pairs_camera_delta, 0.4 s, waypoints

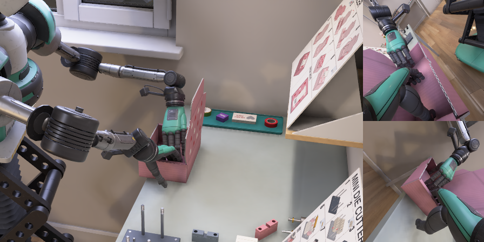R -45 166 1518, 36 83 43, 21 -52 82, 49, tips 15 22 124, 21 85 125, 4 87 125, -12 86 122, -28 87 109. L -25 91 1667, 15 87 48, 17 -50 85, 81, tips 15 3 122, 22 -93 125, 4 -92 125, -12 -92 122, -28 -94 108. Base. Camera 1704, 2 -88 -48

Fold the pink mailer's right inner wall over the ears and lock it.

R: position x=+2 y=-2 z=+6 rotation rx=-0.9 ry=+2.2 rz=-3.7 grip=-3 thumb thumb_x=+0 thumb_y=+3 thumb_z=+0 index index_x=+0 index_y=+0 index_z=+0 ring ring_x=+0 ring_y=-1 ring_z=+0 little little_x=+0 little_y=-1 little_z=+0 | L: position x=+0 y=+4 z=+6 rotation rx=+1.1 ry=+0.0 rz=+0.0 grip=+9 thumb thumb_x=-1 thumb_y=+7 thumb_z=-2 index index_x=+1 index_y=-3 index_z=+0 middle middle_x=+0 middle_y=+0 middle_z=+0 ring ring_x=+0 ring_y=+0 ring_z=+0 little little_x=+0 little_y=+0 little_z=+0 | base forward=+0 left=+0 turn_left=+0.0
